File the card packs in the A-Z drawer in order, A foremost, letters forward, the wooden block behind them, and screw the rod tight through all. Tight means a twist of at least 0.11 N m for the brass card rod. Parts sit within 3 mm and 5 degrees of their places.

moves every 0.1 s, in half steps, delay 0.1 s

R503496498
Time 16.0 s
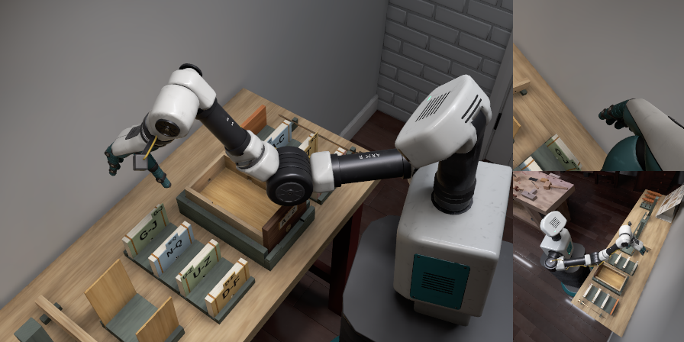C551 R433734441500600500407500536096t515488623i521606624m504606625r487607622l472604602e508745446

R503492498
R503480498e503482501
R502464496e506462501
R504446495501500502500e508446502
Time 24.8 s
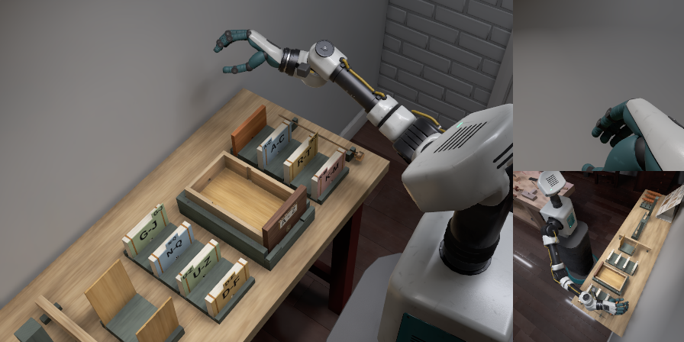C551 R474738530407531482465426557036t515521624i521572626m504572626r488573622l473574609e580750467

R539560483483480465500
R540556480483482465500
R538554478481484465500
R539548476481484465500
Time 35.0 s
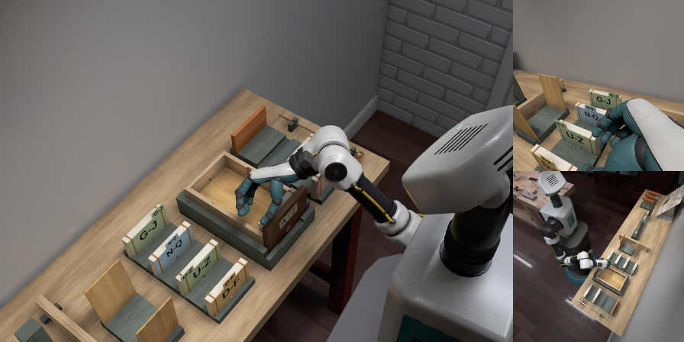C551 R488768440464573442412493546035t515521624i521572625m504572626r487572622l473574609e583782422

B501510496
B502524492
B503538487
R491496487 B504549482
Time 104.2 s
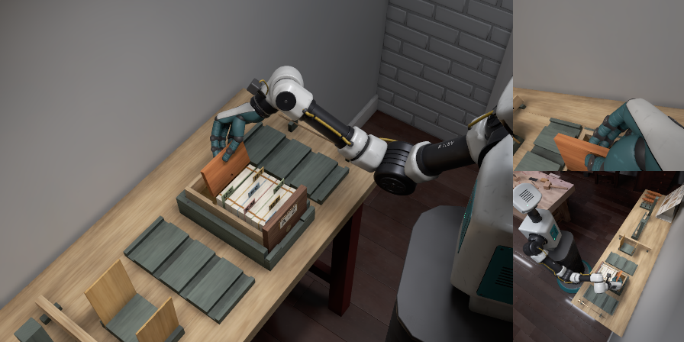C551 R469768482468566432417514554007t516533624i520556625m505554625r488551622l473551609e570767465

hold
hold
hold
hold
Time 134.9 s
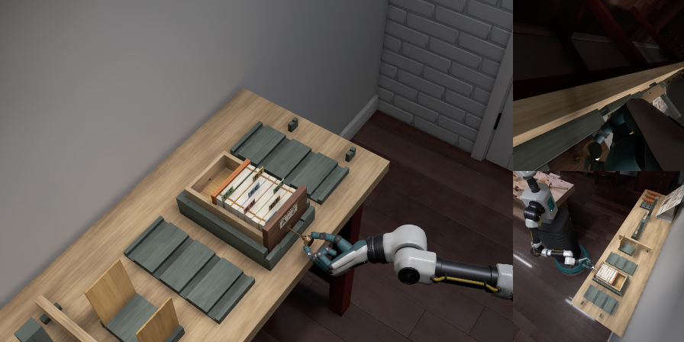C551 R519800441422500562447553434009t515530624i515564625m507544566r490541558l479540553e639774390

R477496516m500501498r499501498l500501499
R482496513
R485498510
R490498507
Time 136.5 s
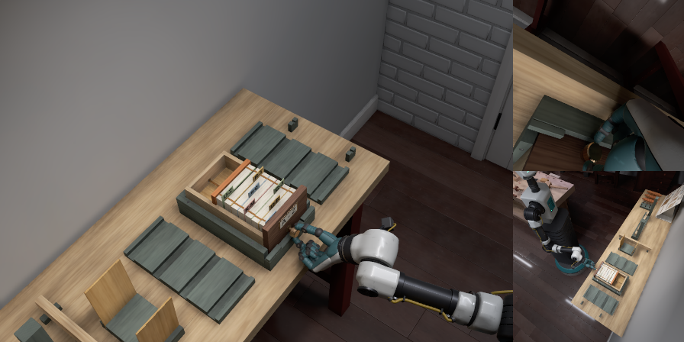C551 R513800446421499562490599488016t515525624i515568625m507545564r490541557l478541552e617782376

R499496498584502435500m500500503
R499496498582500436500m500500502r500500503l501500502
R499498496581500437500m499500502r500500502
R499496496581500437500r500500502
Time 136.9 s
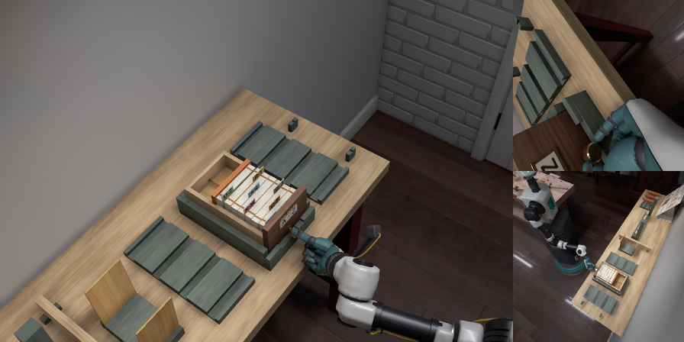C551 R513800447421500562533585542016t515525624i515569625m507544569r490540562l478540555e607783365

R499496496582500436500m500500502r500500502l500500502
R499496498585500434500m500500502r500500502
R499496498587500433500m500500502r500500502l500500502
R499494498589500429500m500500502
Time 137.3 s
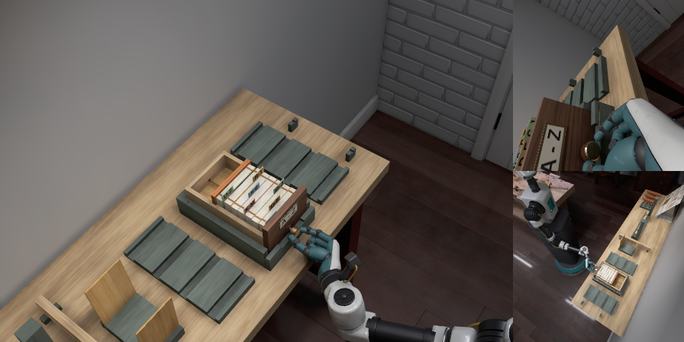C551 R513800446422500562561521577016t515525624i515569625m506544572r490540565l478540558e603782368

R501494497589498429500m500500502
R499494496581498437500l501499501
R499496496550498463500m500500501
R498496497521498485500
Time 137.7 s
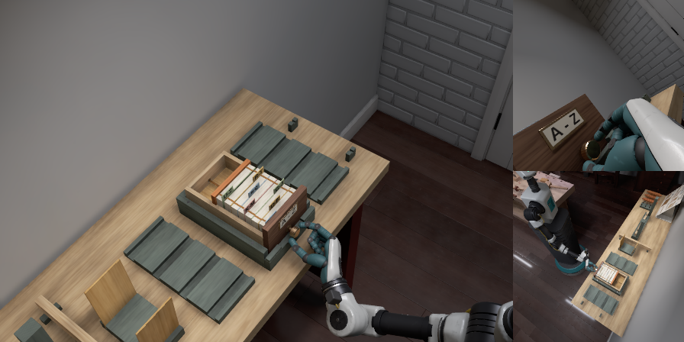C551 R513800446422501562556457571016t515525624i515569625m506544573r490540566l479539559e602780374

hold
hold
hold
hold
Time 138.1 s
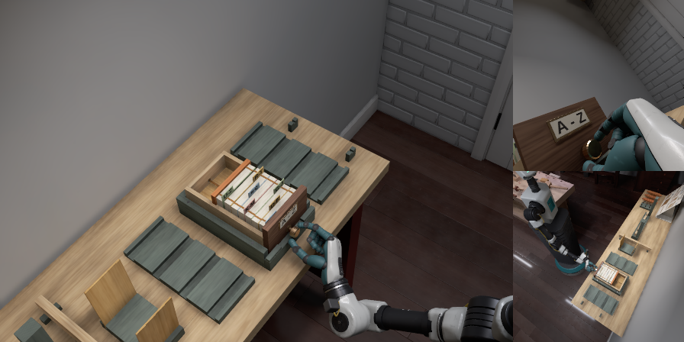C551 R512800446421500562552447567016t515525624i515569625m506544574r490540566l479539559e601780376

R502496499
R504496499
hold
hold
hold
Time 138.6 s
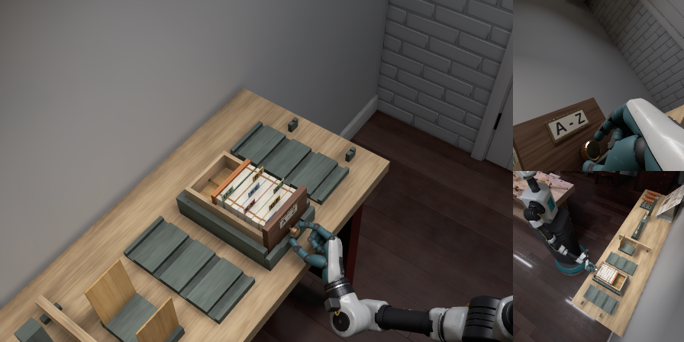C551 R513800446421500562552447567016t515525624i515569625m506544574r490540566l479539559e602780376

R499496496t500505500i500495500
R499496496498500501500
R499496496495500503500i500495500
R498496497492500506500t501500500i500499500
R499496498481500515500t501505498i501494498m500500499r500500499l500500499
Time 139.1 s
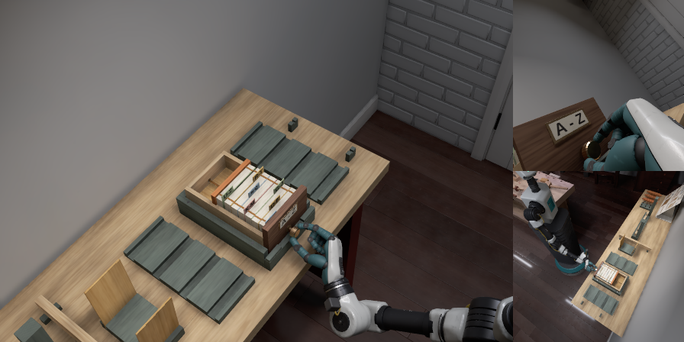C551 R513800446421500562553449568011t514528624i515565626m506544574r490540566l479539559e602780376

R501498497468500527500t502511497i502488497m500500497r500500497l500500498
R501498497441500548500t502514496i502486496l501500497
R501498497418500564500m500500497r500500497
R501496497411500571500t501514496m500500497r500500497l501501497
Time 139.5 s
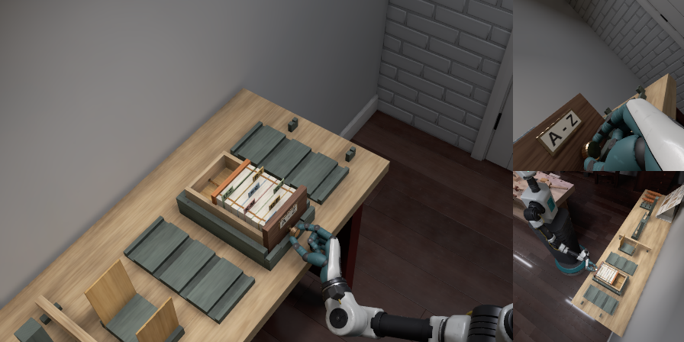C551 R513800446421500562561484578009t515529624i516563625m506544571r490540563l479539557e602781372

R501496497411500571500m500500497r500500497
R501498497415502566500t502514496m500500497r500500497l500500498
R501498497416500565500m500500497r500500497l500500498
R501498497418500564500
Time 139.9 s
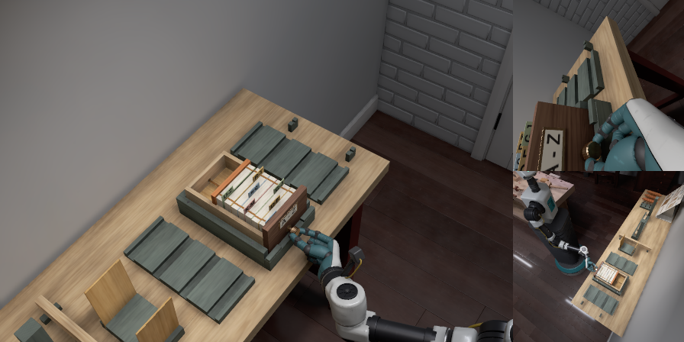C551 R513800446421500562551557565009t514529624i516563625m507544567r490540560l479539554e605783365

R502498499419500563500m500500497r500501498l500501498
R502498499419500563500
R501498497418500564500
R501498497418500564500t504514496m500501498r500501499l500501499
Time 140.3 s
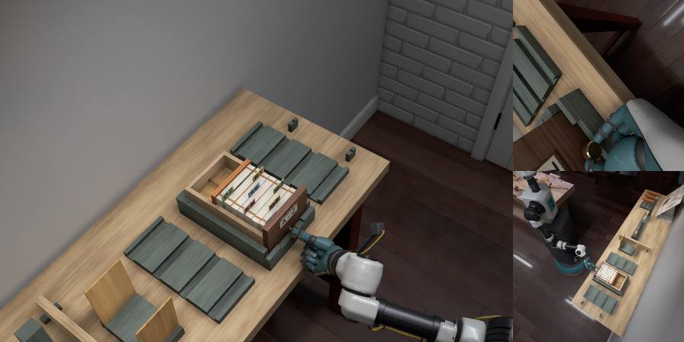C551 R512799446421499562515597521009t514530624i516564625m507544564r490541558l479540552e609783367

R501498497416500565500
R502498499414500569500
R502498499418498564500r499501499
R503498498429498556500
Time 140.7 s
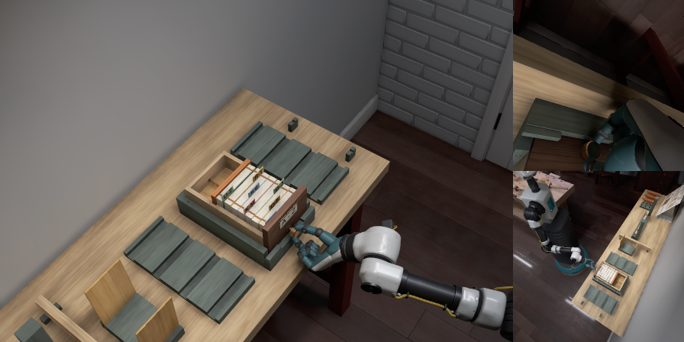C551 R512799446422499562471589465010t515529624i516563625m507545562r490541557l478541551e621781380

R503500498436498549500
R502500499446500542500
R502500499467500526500
hold
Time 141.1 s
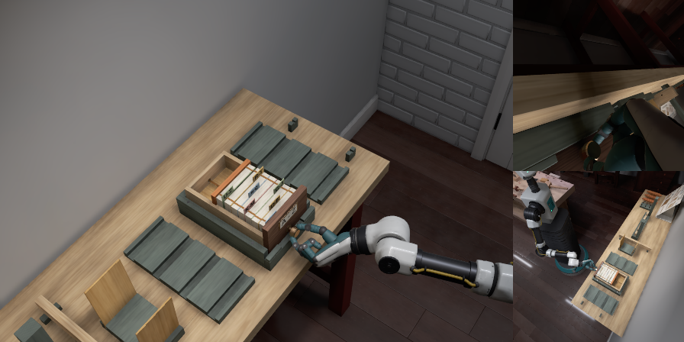C551 R512799446422499562448556435010t515529624i516563625m507545562r490542556l478541551e631776391

hold
hold
R502500499502500496500t501510498i501491498
R502500499509500492500t500503499i500497499
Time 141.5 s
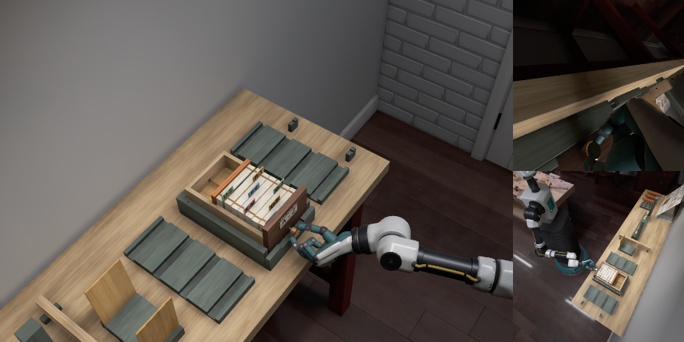C551 R512799446422499562447553434010t515529624i515563625m507545562r490542556l478541551e631775393

R501500497528500478500t500499500i500501500
R501498497545500464500t501497500i501503500
R501496497557502453500t501497500
R499494498569502445500i500503500
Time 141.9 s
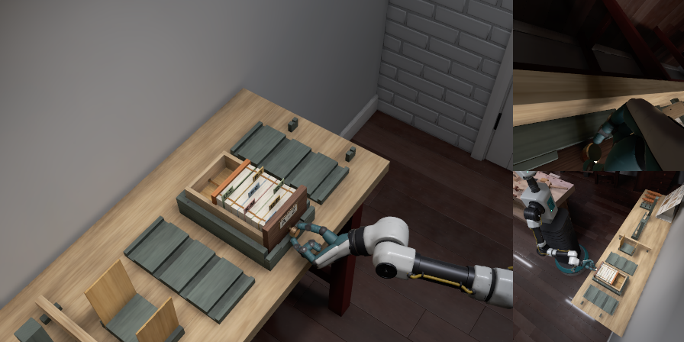C551 R513800446421500562458574447014t515526624i516566625m507545562r490542556l478541551e629777389

R499496498581502437500
R497494499585500434500m500499504r500499502l500499502
R499494498585500434500i500501500m500498507r500498506l500498505
R499496498585502434500m500498507
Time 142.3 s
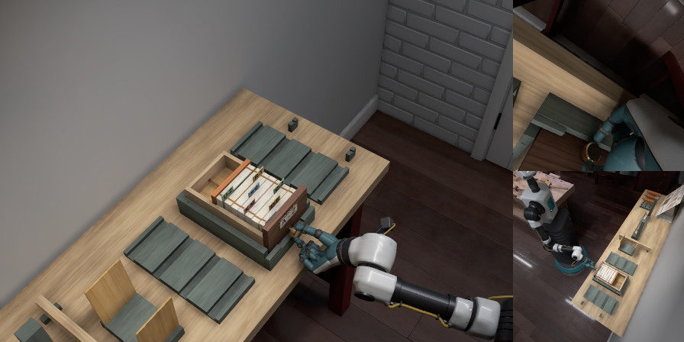C551 R513800446421500561496600495016t515525624i515568625m507544565r490541558l478541552e617782376

R499496498585502434500m500500506
R499494498583502433500r500500502l501500502
R499494498583502433500m500500502r500500502
R498496497584500435500i499500500m499500502r500500502l501500502
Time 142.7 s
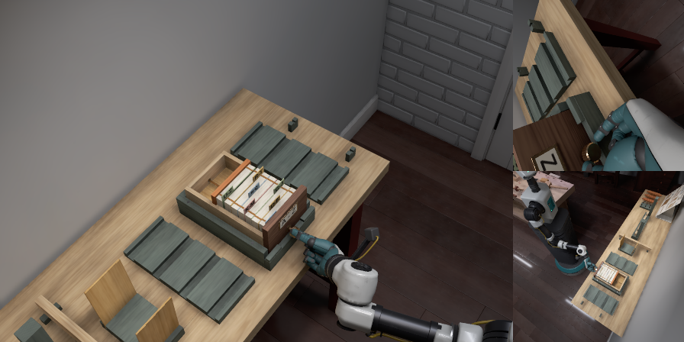C551 R513800446421501562538579548016t515525624i516569625m507543572r490540563l478539557e607783365

R498496497584498435500r500500502
R499496496585498434500m500501502r500500502l500500502
R501494497589500431500
R501494497590500430500
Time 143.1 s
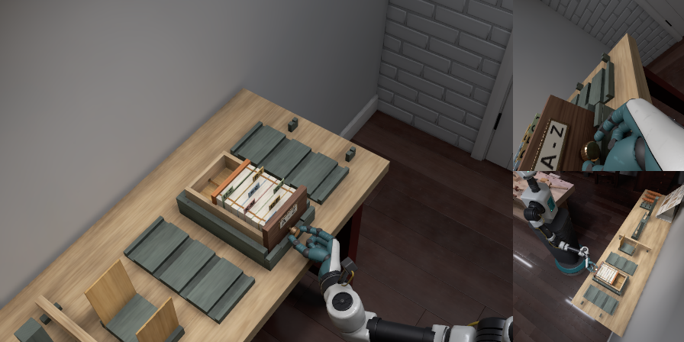C551 R513800446421501562561519577017t515525624i515569625m506543574r490540565l479539559e604783366

R499494498590498430500
R498496497576498441500
R499496496545498464500
R499496496
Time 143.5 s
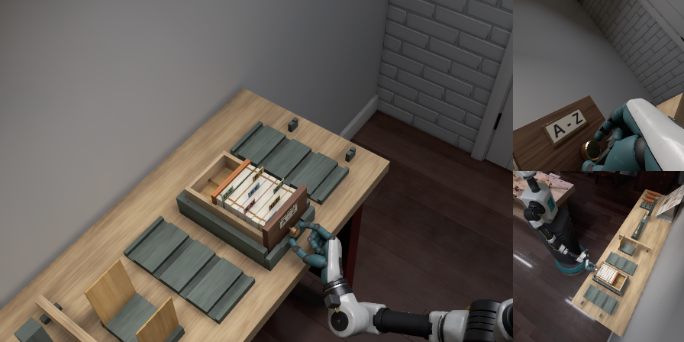C551 R513800446422501562554451568017t515525624i515569625m507544574r490540566l478539559e602780375

hold
hold
hold
hold
Rt499504500i500495500
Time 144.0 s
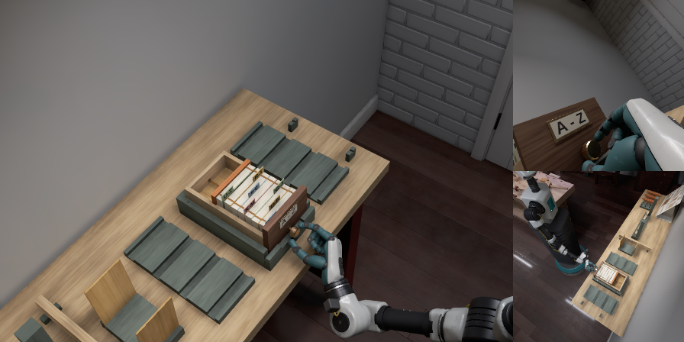C551 R513800446421501562552447567017t515525624i515569625m507544574r490540566l478539559e602780376

R499496498499500503500
R499496498498500504500t500504500i501494500
R499496498492500506500t500504500i500499500
R499496498480500514500t500504500
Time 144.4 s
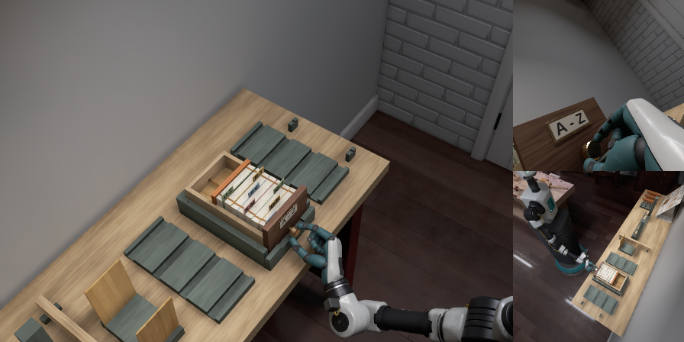C551 R513800446421500562553449567011t515528624i515565626m507544574r490540566l478539559e601780376

R499496498465500527500t501504499i501493498m500500499
R501496497441500548500t502508498i502487497m500500497r500500498l501500498
R501496497421500565500t502511497i502485496r500500497
R501496497409502573500t502510497i501489497m500500497r500500497l501500497
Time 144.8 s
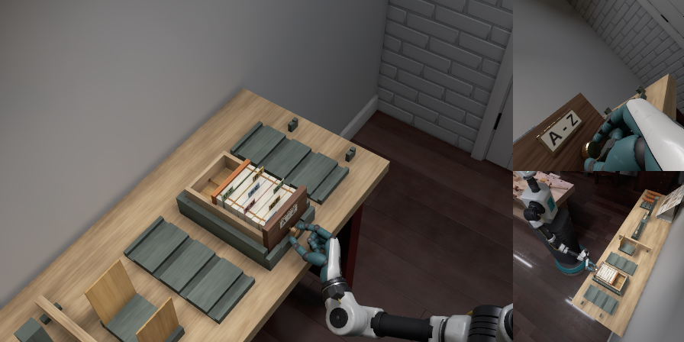C551 R513800446421500562561484578010t514529624i515564626m507544572r490540565l479539558e602781372

R499496496409502573500t503513496i502488496m500500497r500500497
R499496496414500569500t504512497i502489497m500500497r500500497l501500498
R502496499419500566500t504512497i502487496m500500497r500500497l500500498
R502496499421500565500t503510497i501488496m500500497r500500497l500500498
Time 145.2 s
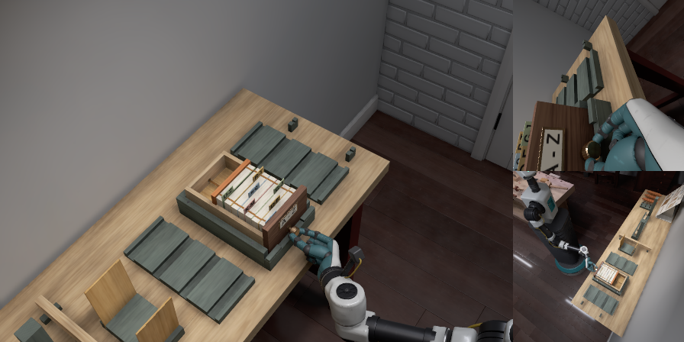C551 R512800446421500562550557565010t514529624i516564626m507544569r490540561l479539555e605783365

R502498499419500563500t503506499i500493498m500500497r500501497l500501498
R502498499419500563500t504508498i501492498m500500497l500501498
R501496497418500564500t504510498i501490498m500500497r500501498l500501498
R501496497416500565500t504512497i502488497r500501498
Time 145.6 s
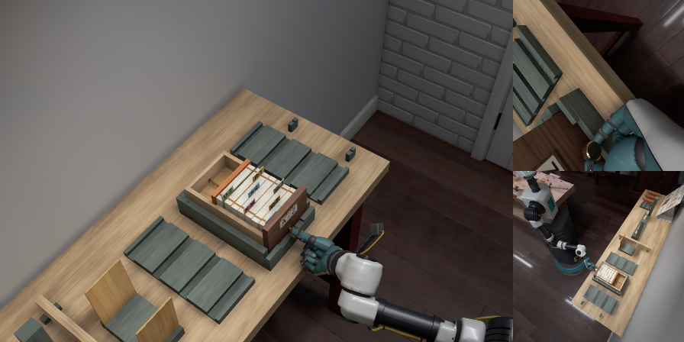C551 R512800446422499562516596521010t514529624i515564626m507544565r490541558l478540553e609783367

R502498499415498566500t504513497i502486496m500501498l500501499
R502498499413498567500t503513496i502485495r500501499l500501499
R503498501419500563500r499502499
R503498501428500554500
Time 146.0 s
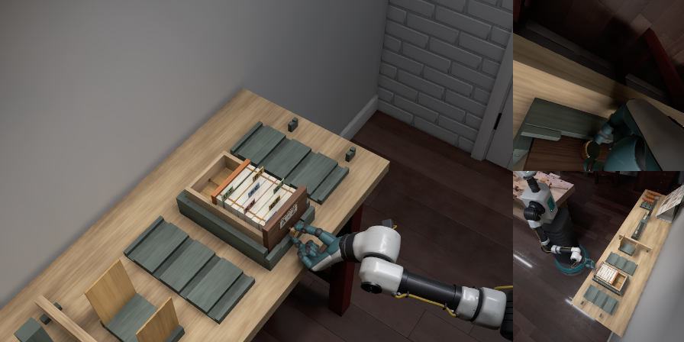C551 R512799446422499562471589465010t515529624i515563626m507545563r490542556l478542551e621781380

R503500501438500548500i502486496
R503500501446500542500
R504500499467500526500t502512497i502489497
Rt502513496i502488496
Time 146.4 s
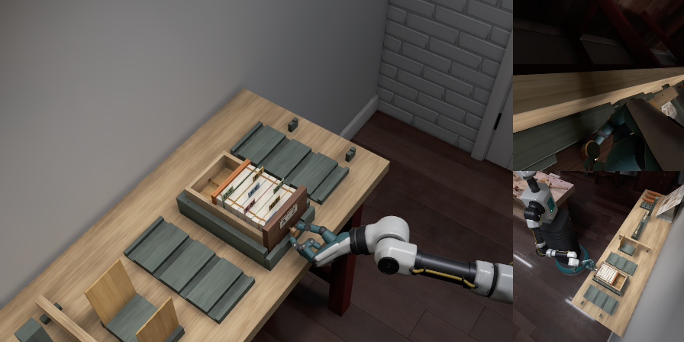C551 R512799446422500562448556435010t515529624i515563626m507545562r490543556l478542551e630776391

Rt502514496i502486495
R502502499500500500500
Rt503512497i502488496
Rt503513496i502487496
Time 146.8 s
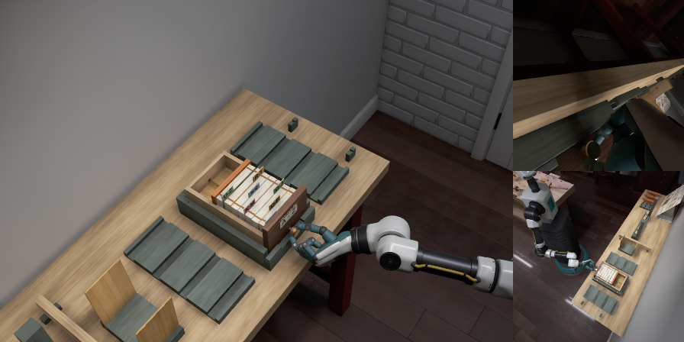C551 R512799446422499562447552434010t514529624i515563625m507545562r490543556l478542551e631775393

hold
R502500499502500496500t502506499i501494499
R502500499505500494500t500499500i500501500
R502500499520500484500t500498500i500502500
R502498499540500470500t500497500i500503500
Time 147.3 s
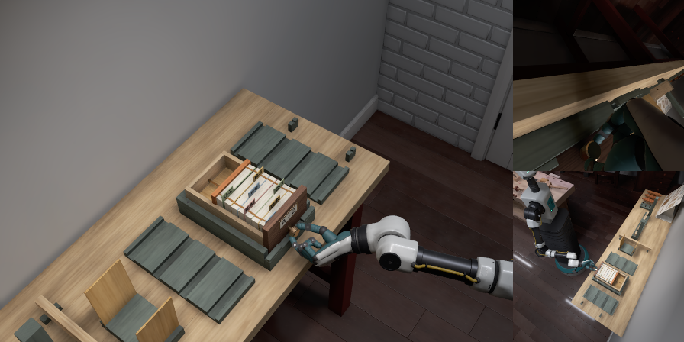C551 R512799446422500562448554434012t514528624i515564626m507545562r490543556l478542551e631775392

R501496497554500458500
R498494497564500448500i500503500m500500501
R498496497576502441500t501499500m500499505r500499502l500499501
R499496498582502436500m500499506r500498506l501498505
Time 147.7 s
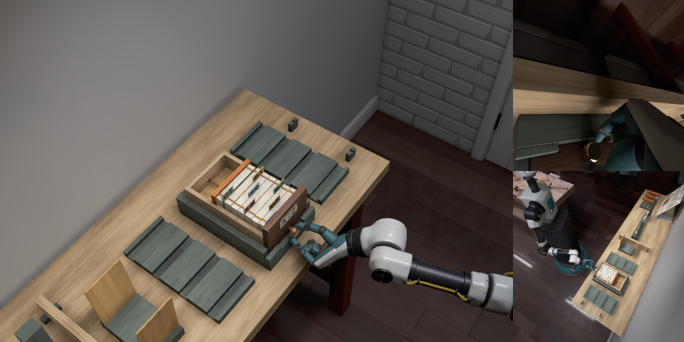C551 R513800446421500561466584457016t514525624i515567626m507545563r490543556l478542551e625779385

R499498498584502432500m499500506r500499505l501499504
R499496498584502432500m499500503r501497504l501499503
R499498498584502432500m500500502r501498504l500499504
R501498497582500436500m500500502r500499503l500499504
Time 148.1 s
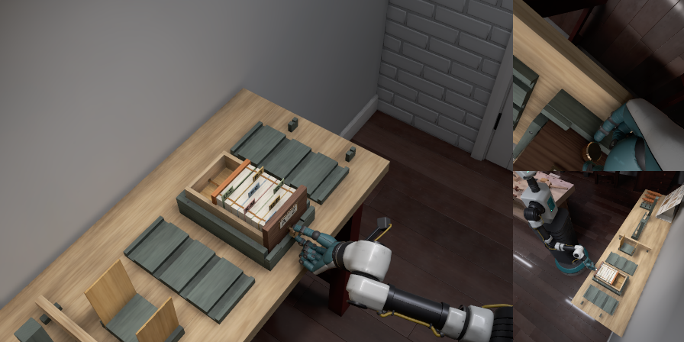C551 R513800446421500562508599511017t515525624i515569626m506544569r490541561l478540555e612783370

R499496498581500437500m500500502
R498496497579500438500m500500502r500501501
R498496497581500437500m500500502r500501501
R499498496585500434500m500500502r500501501
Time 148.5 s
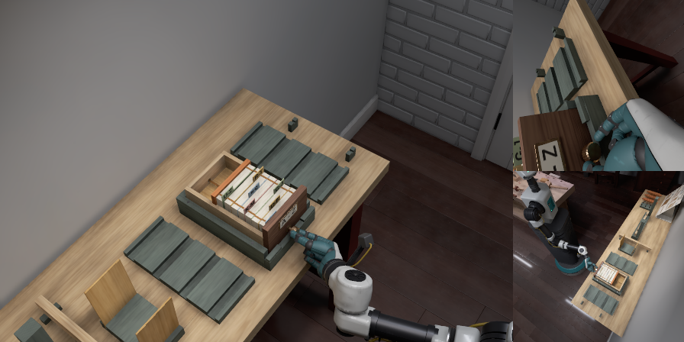C551 R513800446421500562546567558017t515525624i515569626m506544572r490540565l478539559e605783364

R501496497589500431500m500500502r500500501
R499494498589498431500
R499494498588498430500
R499494498588498430500
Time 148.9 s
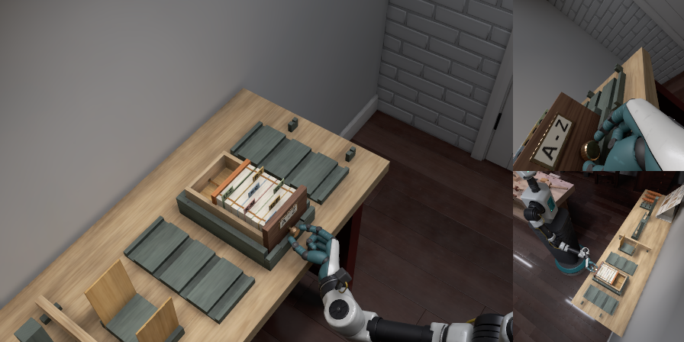C551 R513800446422501562562500578017t515525624i515569626m506544574r490540566l478539559e603782369

R499496496564498451500
R499496496533498477500
R499496496
hold
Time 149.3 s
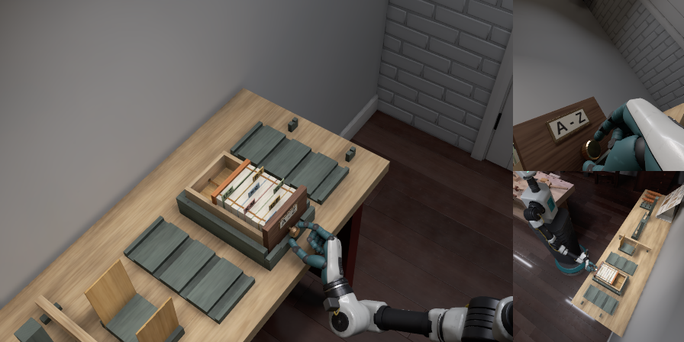C551 R512800446421500562552447567017t515525624i515569626m506544574r490540566l478539559e601780376

hold
R502496499498500501500t500504501i500494500
hold
R501496497497500502500t500505500i500494500
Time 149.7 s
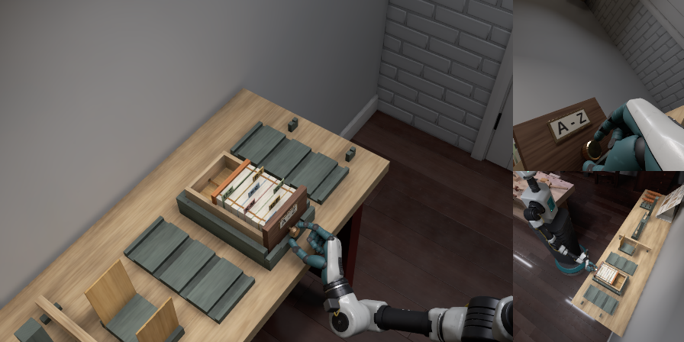C551 R512800446421500562552447567015t515526624i515568626m506544574r490540566l478539559e601780376

R501496497492500506500t500506500i500499500
R499498496481500515500t501505499i501495499
R499498498466500528500t502509497i502489497m500500498r500500498l501500499
R499496498441500548500t502514495i502484495m500500497r500500497l501501497
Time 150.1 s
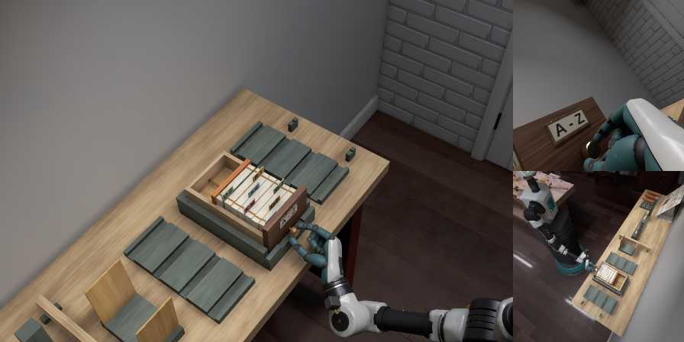C551 R513800446421500562556457571010t514529625i515565626m506544574r490540566l478539559e602781374

R501496497418500564500t502515496i502484495m500500497r500500497
R501496497411500571500t502515496m500500497r500500497l501500497
R501496497411500571500t503516496m500500497r500500497l500500498
R501496497413502567500m500500497r500500497l500500498
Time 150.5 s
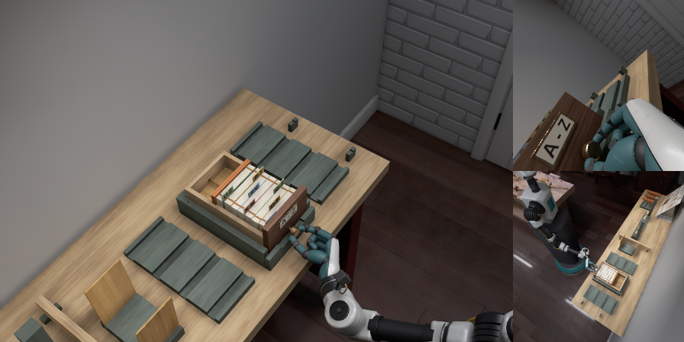C551 R512800446421500562561514578010t514529624i515563626m507544571r490540562l479540556e604782368

R502498499416500565500m500500497r500500497l500500498
R502498499419500563500
R502498499421500565500t505515495m500500497r500501498l500501498
R501498497418500564500
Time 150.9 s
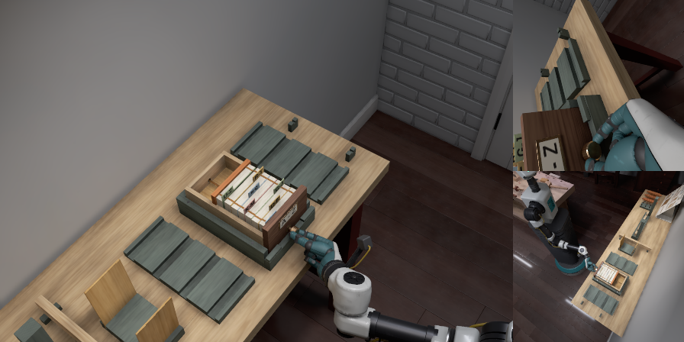C551 R512799446421499562540576551010t513529624i516563626m507544567r491540559l479540553e606783365

R501498497418500564500m500500497r499501498
R501498497418500564500
R502498499415500566500t504515496m500501498r500501499l500501499
R503498498413498567500
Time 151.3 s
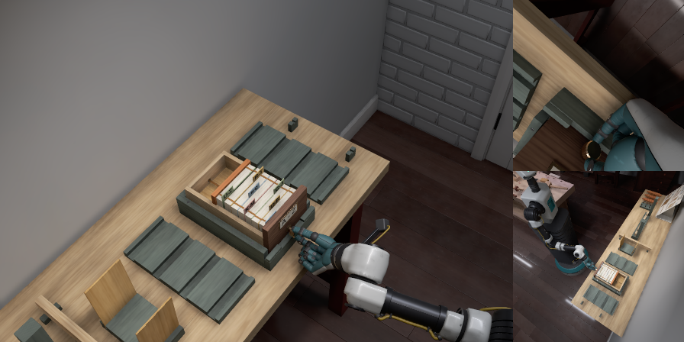C551 R512799446422499562499600500010t514529624i516563626m507544564r490541557l478541552e614783372

R503498498418498564500
R504498499427500556500r499501499
R503500498438500548500
R503500498446500542500
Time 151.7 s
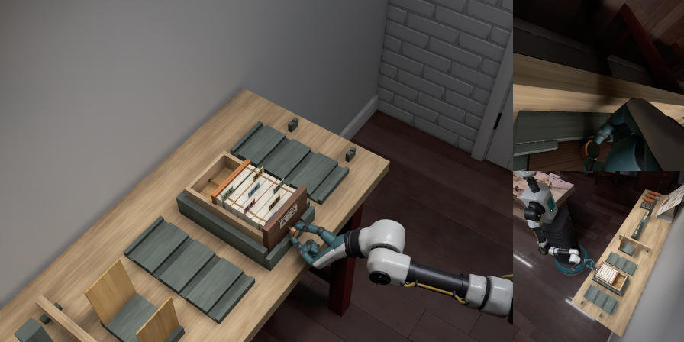C551 R512799446422499562460577450010t515529624i516563626m507545562r490542556l478542551e627778387

R504502499467500526500
R503500501485500510500
hold
hold
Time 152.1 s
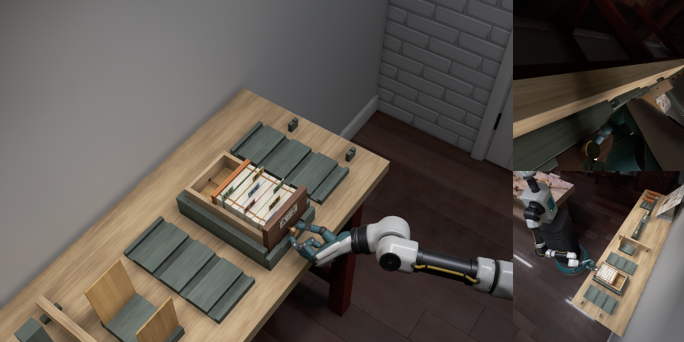C551 R512799446422500562447552434010t515529624i516563625m507545562r490542556l478542551e631775393

Ri502487496r500501500
R503500498505500497500t501507498i501494498
R503500498510500490500t500499500i500501500r500499500
R501500497527500476500t500497500i500502500r500499500
